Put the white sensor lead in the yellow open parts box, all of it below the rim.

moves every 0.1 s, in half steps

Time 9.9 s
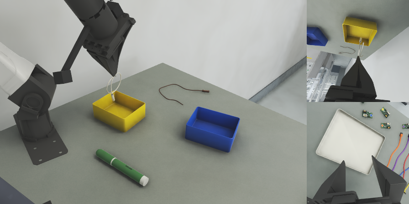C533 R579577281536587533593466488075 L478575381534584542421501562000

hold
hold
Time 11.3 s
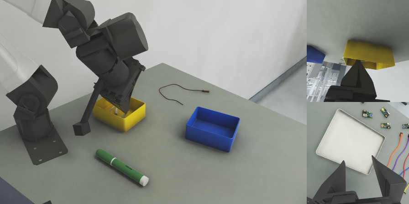C533 R579577281536587533593466488075 L485600378537581546421501562000

L500524504501500502500
hold
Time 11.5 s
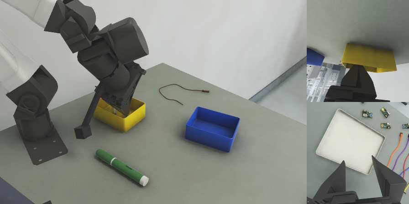C533 R579577281536587533593466488075 L485601378537581546421501562000

hold
hold
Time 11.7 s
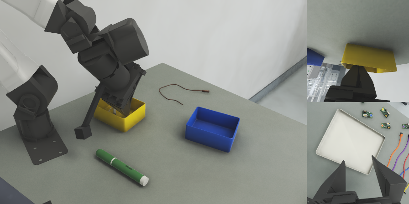C533 R579577281536587533593466488075 L485601378537581546421501562000

hold
hold
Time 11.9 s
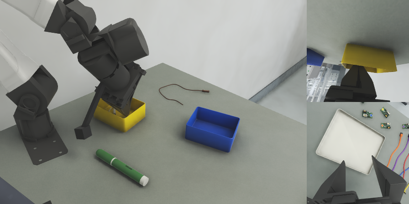C533 R579577281536587533593466488075 L485601378537581546421501562000

hold
hold
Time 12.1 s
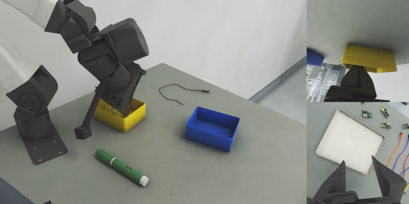C533 R579577281536587533593466488075 L485601378537581546421501562000

hold
hold
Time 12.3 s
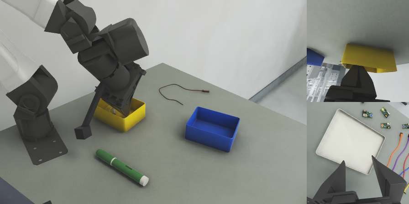C533 R579577281536587533593466488075 L485601378537581546421501562000

hold
hold
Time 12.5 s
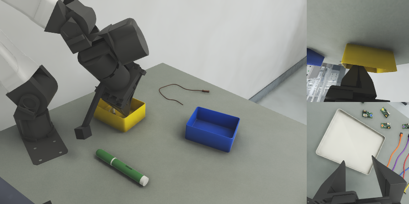C533 R579577281536587533593466488075 L485601378537581546421501562000

hold
hold
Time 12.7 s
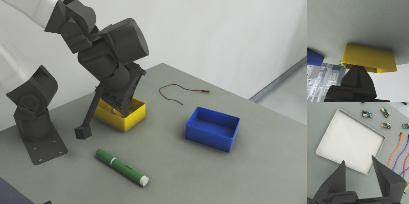C533 R579577281536587533593466488075 L485601378537581546421501562000

L498504501501500502515
hold
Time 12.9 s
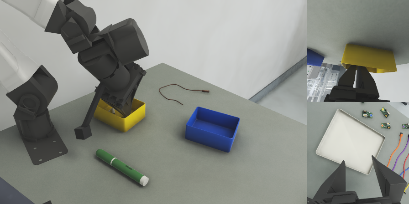C533 R579577281536587533593466488075 L485602378536581546422500562014

hold
hold
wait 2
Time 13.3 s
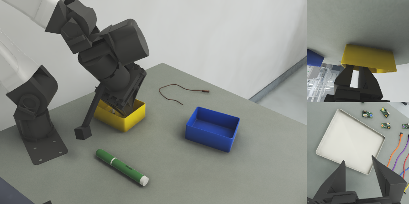C533 R579577281536587533593466488075 L485602378536581546421500562015

hold
L498494501
L497484499
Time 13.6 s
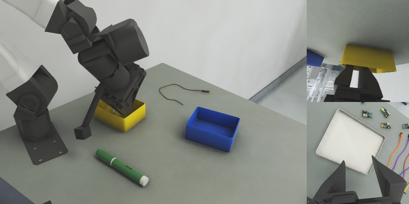C533 R579577281536587533593466488075 L484601378536581546422500562015

L497464497
L499442492501500497510
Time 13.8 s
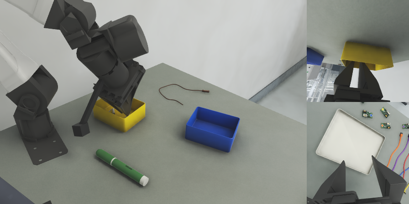C533 R579577281536587533593466488075 L484598378535581546421499562015

L496422484500500496500
L488410477500500496520
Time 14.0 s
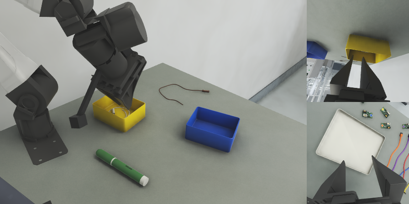C533 R579577281536587533593466488075 L484592376537581546422500562036

L479406470
L472406464500500500506
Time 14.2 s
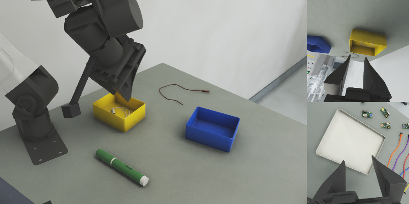C533 R579577281536587533593466488075 L482584374537581546422501562046

L473420468
L479438476
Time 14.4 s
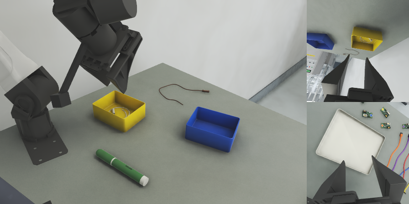C533 R579577281536587533593466488075 L480577371537581545422501562046

L486462487
hold
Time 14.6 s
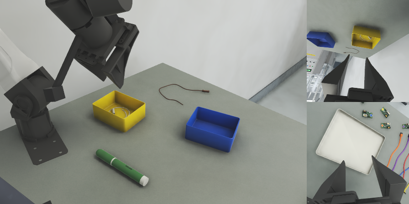C533 R579577281536587533593466488075 L478574370537581546422501562046

hold
hold
L502496499
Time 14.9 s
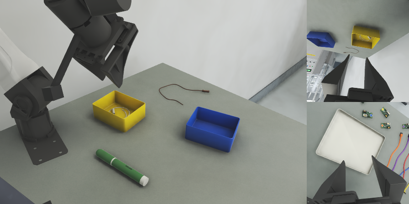C533 R579577281536587533593466488075 L478574370537581545422501562046

hold
hold
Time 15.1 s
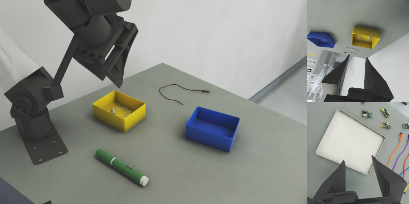C533 R579577281536587533593466488075 L478574369537581545422501562046

hold
hold
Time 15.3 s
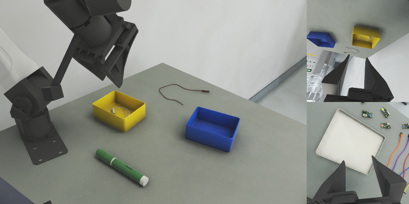C533 R579577281536587533593466488075 L478574369537581545422501562046

hold
hold
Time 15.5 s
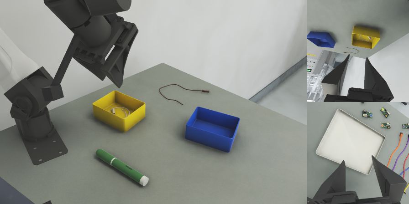C533 R579577281536587533593466488075 L478574369537581545422501562046

hold
hold
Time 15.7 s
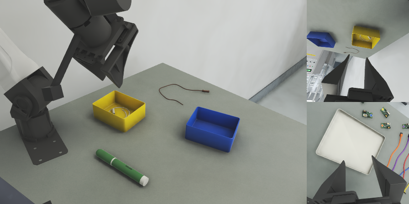C533 R579577281536587533593466488075 L478574369537581545422501562046

done
